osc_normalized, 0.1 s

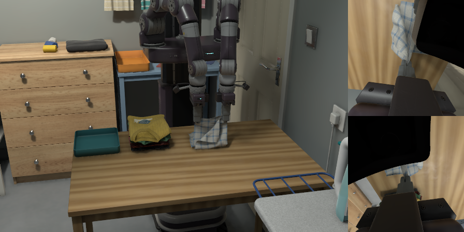R 444 -74 118, 0 0 -100, 100 -10 1, 2. L 461 50 117, 0 0 -100, -100 9 0, 2. Base. Camera 1982 -522 792, -90 20 -38, 22 97 -1

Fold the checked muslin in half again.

[0.016, -0.001, -0.008, 0.000, 0.000, 0.000, 1.00, 0.016, -0.001, -0.008, 0.000, 0.000, 0.000, 0.88, 0.006, 0.000, 0.000]
